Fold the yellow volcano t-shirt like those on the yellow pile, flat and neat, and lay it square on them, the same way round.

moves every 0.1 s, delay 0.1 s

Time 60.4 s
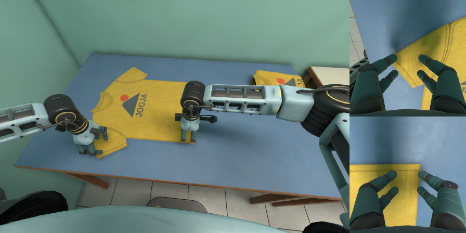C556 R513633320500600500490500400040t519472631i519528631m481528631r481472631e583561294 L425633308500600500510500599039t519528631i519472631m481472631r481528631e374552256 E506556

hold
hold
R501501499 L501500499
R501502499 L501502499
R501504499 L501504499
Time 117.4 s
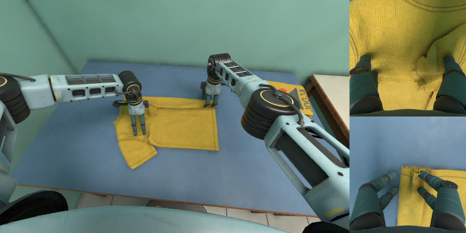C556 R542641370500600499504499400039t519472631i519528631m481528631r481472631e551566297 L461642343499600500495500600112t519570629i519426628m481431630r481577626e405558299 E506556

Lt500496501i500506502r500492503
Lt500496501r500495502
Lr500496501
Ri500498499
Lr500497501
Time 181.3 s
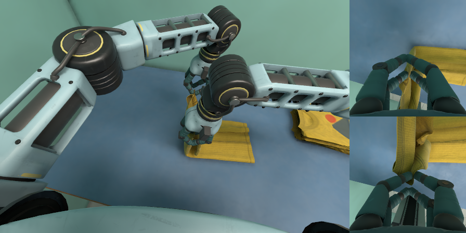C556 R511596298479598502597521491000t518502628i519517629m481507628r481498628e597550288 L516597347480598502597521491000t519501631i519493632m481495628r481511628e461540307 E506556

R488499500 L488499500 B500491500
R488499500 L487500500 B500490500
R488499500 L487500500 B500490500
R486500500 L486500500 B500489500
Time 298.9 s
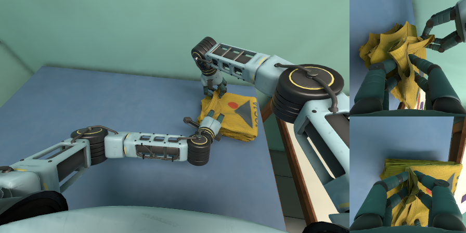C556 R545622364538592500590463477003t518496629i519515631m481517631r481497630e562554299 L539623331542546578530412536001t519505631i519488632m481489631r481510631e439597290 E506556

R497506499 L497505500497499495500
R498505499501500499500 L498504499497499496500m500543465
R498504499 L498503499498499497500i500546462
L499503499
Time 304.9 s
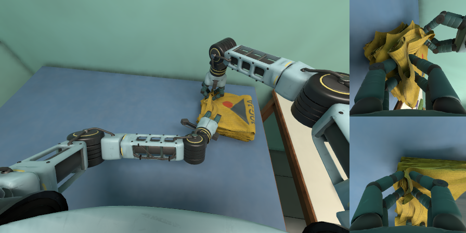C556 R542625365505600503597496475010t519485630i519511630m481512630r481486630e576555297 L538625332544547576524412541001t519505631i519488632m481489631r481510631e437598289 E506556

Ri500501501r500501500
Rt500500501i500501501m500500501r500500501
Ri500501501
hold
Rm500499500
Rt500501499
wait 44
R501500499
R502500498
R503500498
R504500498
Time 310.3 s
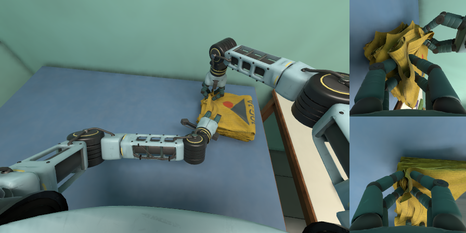C556 R542625365505600503597496475011t519485631i519512630m481512631r481485631e576555297 L538625332544547576524412541001t519505631i519488632m481489631r481510631e437598289 E506556

R505500498
R506500497
R506500497
R506500497
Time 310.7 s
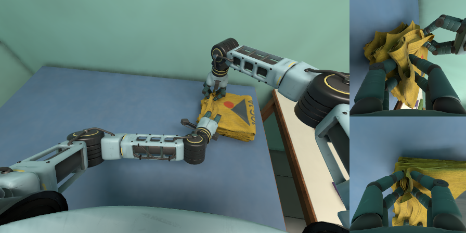C556 R544625364504600503597496475011t519485631i519512630m481512630r481485631e578555296 L538625332544547576524412541001t519505631i519488632m481489631r481510631e437598289 E506556

R506500498
R506500498
R505500498
R504500498
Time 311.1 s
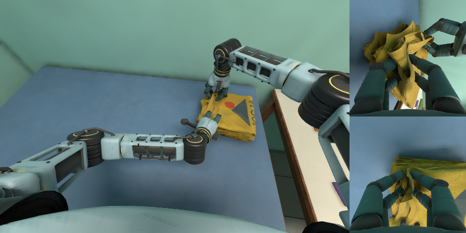C556 R546625364504600503597496475011t519485631i519512630m481512630r481485631e580555296 L538625332544547576524412541001t519505631i519488632m481489631r481510631e437598289 E506556

hold
hold
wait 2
R499499499499500499500
R499497499499500498500
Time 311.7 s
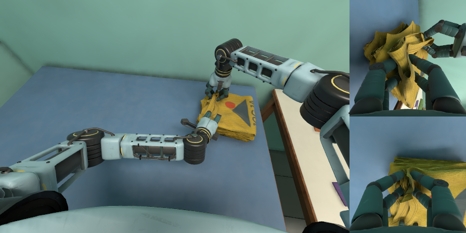C556 R546625364505600503597496475011t519485631i519512630m481512630r481485631e580555296 L538625332544547576524412541001t519505631i519488632m481489631r481510631e437598289 E506556

R498495499499500496500
R497493500500500495500
R496492500500500494500
R496491500500500494500
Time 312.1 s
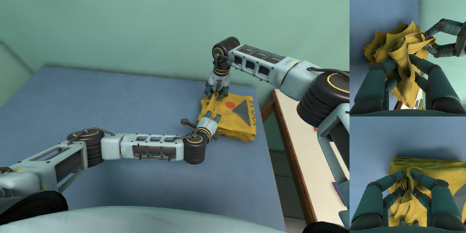C556 R546623364509600502596491475011t519485630i519512630m481512631r481485631e577554297 L538625332544547576524412541001t519505631i519488632m481489631r481510631e437598289 E506556

R495492500499499494500
R496492500499499494500
R496493500499500495500
R497494499500500496500
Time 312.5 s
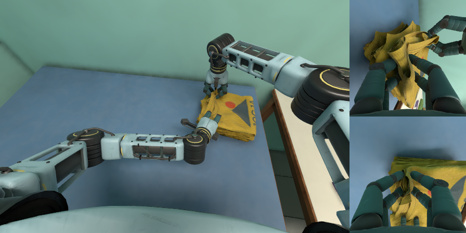C556 R545620364516599501596485476011t519485630i519512630m481512631r481486631e573553298 L538625332544547576524412541001t519505631i519488632m481489631r481510631e437598289 E506556

R498496499500500497500
hold
hold
hold
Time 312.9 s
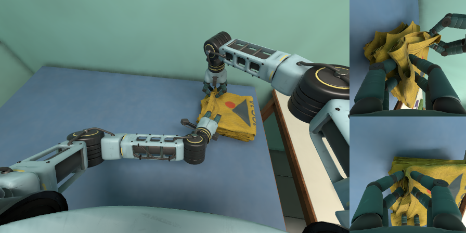C556 R544620364518598501595482476011t519485630i519512630m481512631r481486631e572552298 L538625332544547576524412541001t519505631i519488632m481489631r481510631e437598289 E506556

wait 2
R499499499501500499500t500496502i500504502m500504502r500497501
R498498499501500498500t500477505i500524505m500524505r500478504
R497498499501500497500t500460503i500545503m500546503r500456502
R496497499500500497500t500458499i500549499m500549499r500453499
R495496500t500469495m500535495r500465496
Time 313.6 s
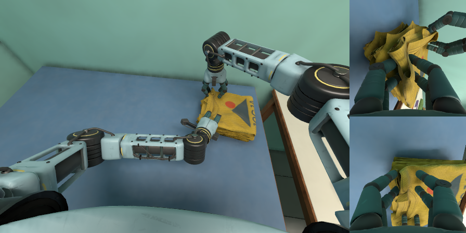C556 R544619364520598502595481476066t519457636i519539636m481540636r481460636e571552298 L538625332544547576524412541001t519505631i519488632m481489631r481510631e437598289 E506556

R494494500t500484496m500518495r500482496
R493493500i500507497
R492491501
R492490501501500501500
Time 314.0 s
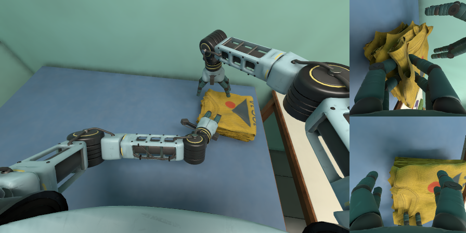C556 R542618365522598501595479476112t519434631i519565632m481565631r481435631e568551299 L538625332544547576524412541001t519505631i519488632m481489631r481510631e437598289 E506556

R493488501
R495487500501500502500
R497486499501500503500
R498486499501500503500
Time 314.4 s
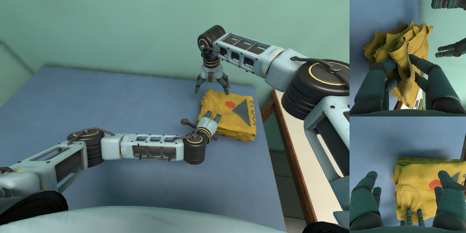C556 R540614365520598502595481476112t519434631i519566631m481565631r481434631e568549299 L538625332544547576524412541001t519505631i519488632m481489631r481510631e437598289 E506556

R498486499501500503500
R498487499501500503500
R498489499500500503500
R499492499
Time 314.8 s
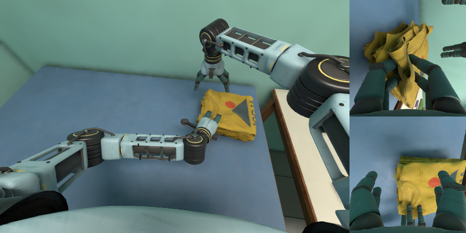C556 R539610365517599503596484476112t519434631i519566631m481565631r481434631e570548299 L538625332544547576524412541001t519505631i519488632m481489631r481510631e437598289 E506556

R500494499500500501500
hold
hold
hold
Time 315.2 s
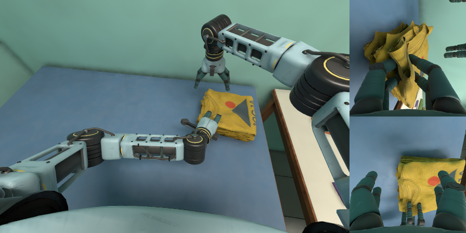C556 R539608365516599503596486476112t519434631i519566631m481565631r481434631e571547298 L538625332544547576524412541001t519505631i519488632m481489631r481510631e437598289 E506556

hold
L500499500498500501500
L500498500496500502500
L500496500493500504500
L500493500491500505500
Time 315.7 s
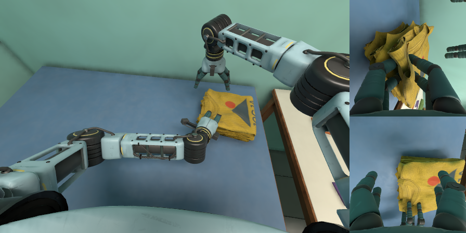C556 R539608365516599503596486476112t519434631i519566631m481565631r481434631e570547298 L538625332544550575526413543001t519505631i519488632m481489631r481509631e437597290 E506556

L500492500489499506500
L500491500488499506500
L500491500488500507500
L501492500488500507500
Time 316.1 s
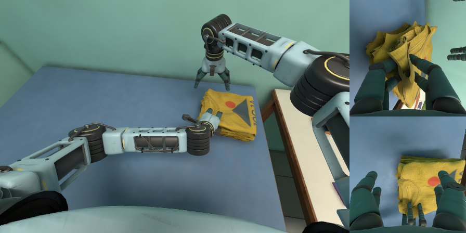C556 R539608365516599503596486476112t519434631i519566631m481565631r481434631e570547298 L538623332540561568531421553001t519505631i519488632m481489631r481509631e440595293 E506556

L501493500490500506500
L500495500492500505500r500458464
L500496500m500543464
hold
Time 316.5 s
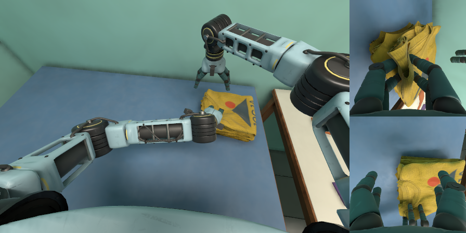C556 R539608365516599503596486476112t519434631i519566631m481565631r481434631e570547298 L538621332535571561536429561001t519505631i519488632m481488631r481509631e443592295 E506556

hold
L499499499
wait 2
L499499499499500500500t499469477i500545463m500543465r500459465
L499498499498500501500t499485492i500530483m500528485r500474485
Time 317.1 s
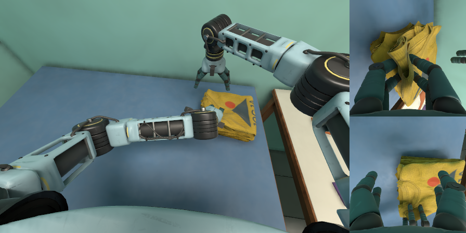C556 R539608365516599503596486476112t519434631i519566631m481565631r481434631e571547298 L538621332535572560536430562001t519506631i519488632m481488631r481509631e443592295 E506556

L499497498t499527506i500485505m500484505r500518506
L499495497497500502500t499555502i500450501m500450501r500553502
L499492495t500557499i500441497m500443497r500560498
L499489494t500541493i500453494m500453493r500549493e502500500
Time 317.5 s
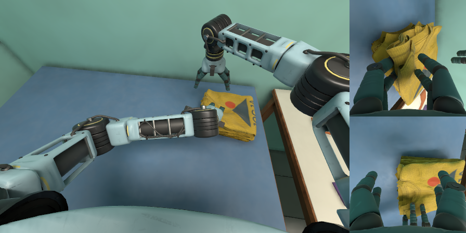C556 R539608365516599503596486476112t519434631i519566631m481565631r481434631e571547298 L538619332534574558537433564077t518551636i519457637m481457636r481546636e444591295 E506556

L497489491t500516495i500472493r500521494
L496488491i500481493m500485495r500505498
L495486488501500499500i500486494m500498500
L494484486502500499500i500499499m500502501
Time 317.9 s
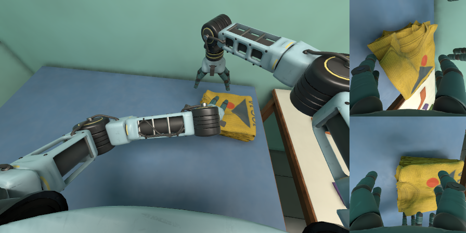C556 R539608365516599503596486476112t519434631i519566631m481565631r481434631e570547298 L537615329534574558538433564112t518567631i519429629m481430629r481567631e444591295 E506556

L491485482503500498500i500504502m500504502
L489486480503500498500i500506503
L487487477504500498500t500499500
L485488474504500498500
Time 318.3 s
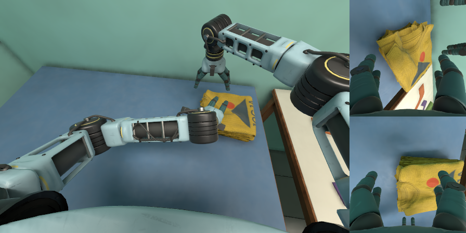C556 R539608365516599503596486476112t519434631i519566631m481565631r481434631e571547298 L534610323536571560536430562112t518566631i519433631m481434631r481566631e441592295 E506556

L483490473505499497500
L481491472505500497500
L481492473505500497500
L481493474505500497500
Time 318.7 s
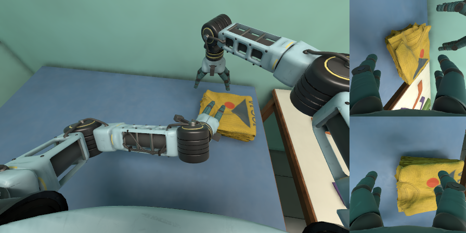C556 R539608365516599503596486476112t519434631i519566631m481565631r481434631e571547298 L528607315538567564534425558112t518566631i519434631m481434631r481566631e436593294 E506556

L483495477504500498500
L485497481503500498500
L490498488502500499500
hold
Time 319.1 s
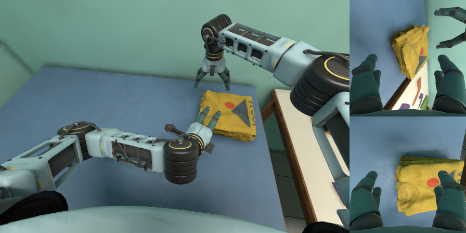C556 R539608365516599503596486476112t519434631i519566631m481565631r481434631e571547298 L524606309540563567532422555112t518566631i519434631m481434631r481566631e433594293 E506556

L498499497
hold
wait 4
L501500500
hold
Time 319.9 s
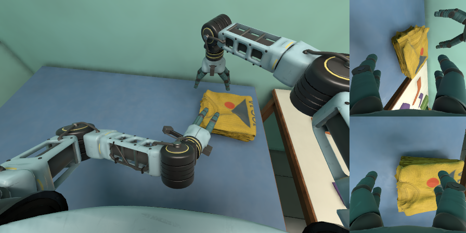C556 R539608365516599503596486476112t519434631i519566631m481565631r481434631e571547298 L523605308539563567532422554112t518566631i519434631m481434631r481566631e432594292 E506556

hold
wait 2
R500499498500498500500
R500499497500496501500
R500499496500493501500
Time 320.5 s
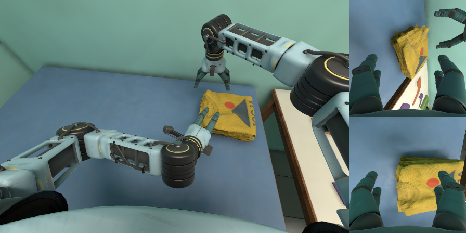C556 R539608365516599503596486476112t519434631i519566631m481565631r481434631e571547298 L523606308540563567532422554112t518566631i519434631m481434631r481566631e432594292 E506556

R500499495499492501500
R500499494499491501500
R500500494499491501500
R500500494499490502500
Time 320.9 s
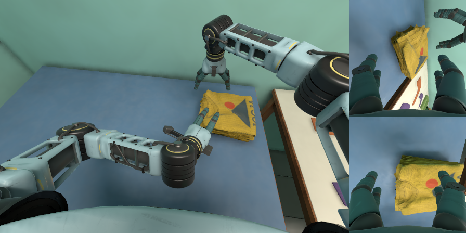C556 R539608364514599504598487485112t519434631i519566631m481565631r481434631e573547298 L523606308540563567532422554112t518566631i519434631m481434631r481566631e432594292 E506556

R500500493499489502500
R500499493498488502500
R500499493498487501500
R500499493498486501500
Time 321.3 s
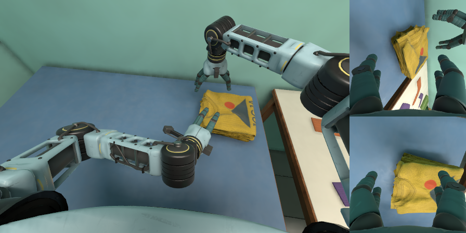C556 R539608363512599504599488496112t519434631i519566631m481566631r481434631e576547297 L523606308540563567532422554112t518566631i519434631m481434631r481566631e432594292 E506556

R500499492498485502500
R500499492498484502500
R500499492498484502500
R500500492498483502500
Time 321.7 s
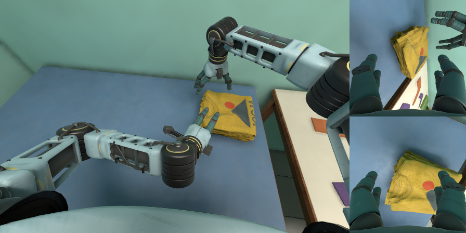C556 R539608360509600504598491515112t519434631i519566631m481566631r481434631e579547296 L523606308540563567532422554112t518566631i519434631m481434631r481566631e432594292 E506556

R500500492498483503500
R500500492498482503500
R501499492498482503500
R500499492498481502500
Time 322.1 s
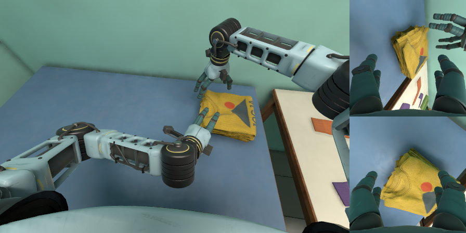C556 R539608358505600503594494535112t519434631i519566631m481566631r481434631e582547295 L523606308540563567532422554112t518566631i519434631m481434631r481566631e432594292 E506556

R500499492498480502500
R500499492498480502500
R500499492498480503500
R500499492498480502500
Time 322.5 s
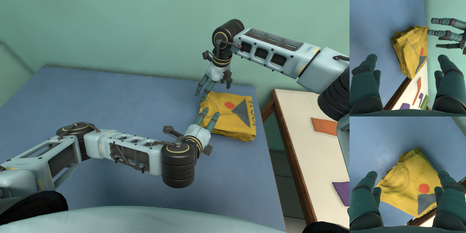C556 R539608356502600502584497555112t519434631i519566631m481566631r481434631e585547294 L523606308540563567532422554112t518566631i519434631m481434631r481566631e432594292 E506556

R500500492498480502500
R500501492499481501500
R500502491499482500500
R500504491500482500500
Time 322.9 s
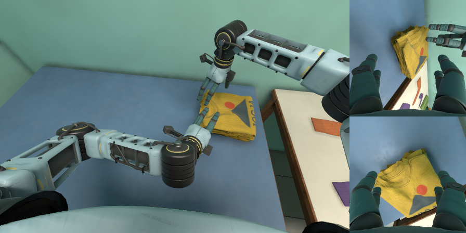C556 R539608354500600500569500572112t519434631i519566631m481566631r481434631e587548293 L523606308540563567532422554112t518566631i519434631m481434631r481566631e432594292 E506556

R500505491500482500500e505500498
R500506491500482500500e505500498
R500506492500482500500e504500499
R500507493500482500500
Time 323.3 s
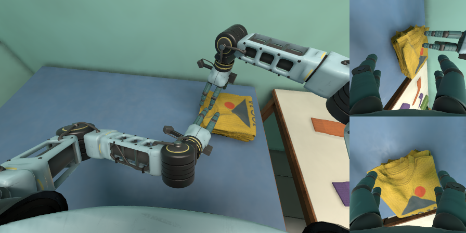C556 R539610351500600500553500585112t519434631i519566631m481566631r481434631e589548293 L523606308540563567532422554112t518566631i519434631m481434631r481566631e432594292 E506556

R500508494500482500500
R500508495500482500500 L500499499
R499508496500483500500
R499508497500487500500
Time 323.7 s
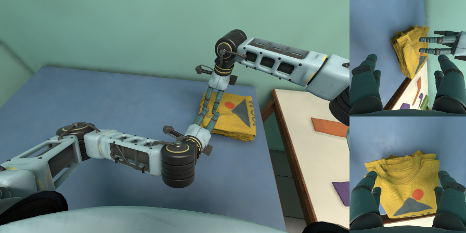C556 R539613349500600500535500594112t519434631i519566631m481566631r481434631e590549292 L523605308539563567532422554112t518566631i519434631m481434631r481566631e432594292 E506556

R499508498500491500500
R500508498
R500507499
R500508499
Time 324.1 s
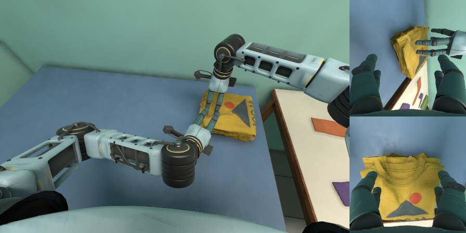C556 R539615349500600500525500597112t519434631i519566631m481566631r481434631e590550292 L523605308539563567532422554112t518566631i519434631m481434631r481566631e432594292 E506556

R500508499
R499509499
R499508499
R499508499
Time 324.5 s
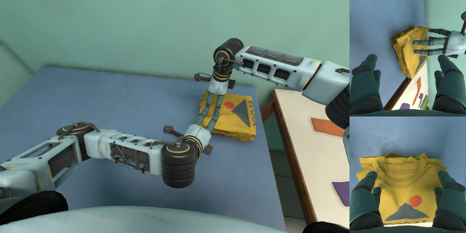C556 R539618349500600500525500597112t519434631i519566631m481566631r481434631e589552292 L523605308539563567532422554112t518566631i519434631m481434631r481566631e432594292 E506556

R500508499
R500508498
R500508498
R500507499
